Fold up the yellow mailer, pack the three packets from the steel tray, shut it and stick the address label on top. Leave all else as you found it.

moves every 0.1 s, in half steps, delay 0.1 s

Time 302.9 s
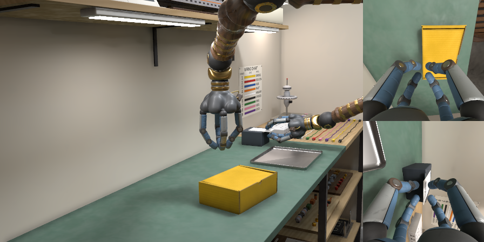C509 R612598739418525551522432569040t500470679i530500679m500530679r471500679e724528629 L531573568500600500600500505023t500521679i521499679m500479679r479500678e548462472

R506494493501500502500
R504494494
hold
hold
hold
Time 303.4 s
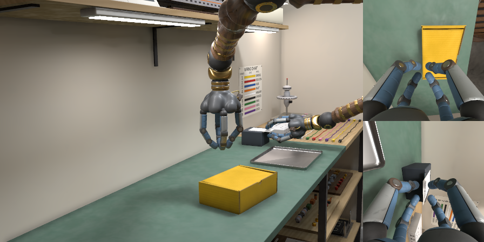C509 R612597739417524551523431569040t500470679i530500679m500530679r471500679e722528628 L531573568500600500600500505023t500521679i521499679m500479679r479500678e548462472

Rt500501500
Rt500505500i495500500m500495500r504500500
R506496493t500505500
Rt500505500i495500500m500495500r505500500
Rt500505500i495500500m500495500r505500500
Rt500505500i495500500m500495500r505500500
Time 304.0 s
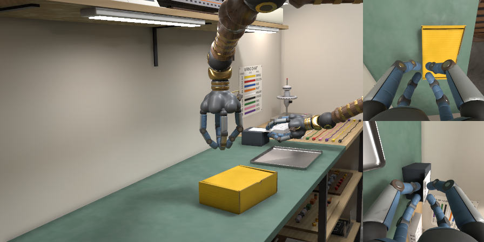C509 R612598739417524551523431569028t500477679i524500679m500524679r476500679e722528628 L531573568500600500600500505023t500521679i521499679m500479679r479500678e548462472

R506494493t500505500i495500500m500495500r505500500
Rt500505500i494500500m500495500r505500500
Rt500505500i494500500m500495500r505500500
Rt500506500i494500500m500494500r505500500
Rt500506500i494500500m500494500r506500500
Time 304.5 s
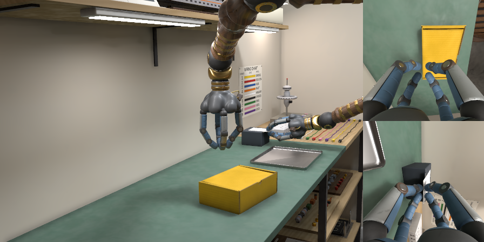C509 R612598739417524551523431569012t500485679i517500680m500517679r483500679e722528628 L531573568500600500600500505023t500521679i521499679m500479679r479500678e548462472

Rt500506499i499500499m500494499r506500499
Rt500506500m500499499r506500500
Ri500500499r506500500
Rt500501499r507500499
Rt500504497i496499498m499495498r505499497
